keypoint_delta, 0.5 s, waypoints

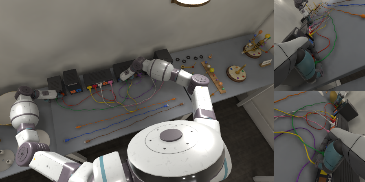R -3 1234 745, 6 99 15, -95 10 -28, 6, tips 24 39 133, 26 77 135, 9 54 93. L -541 1234 555, 6 99 15, -92 11 -38, 6, tips 24 -39 133, 27 -77 135, 9 -54 92. Base. Camera 1269, 6 88 47, 100 -7 0

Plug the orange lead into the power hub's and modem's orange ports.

R506483487497501498505500502t500501500i500499500m500501500 L507484486502500502493501500t500500500i500500500m500500501 B500500500
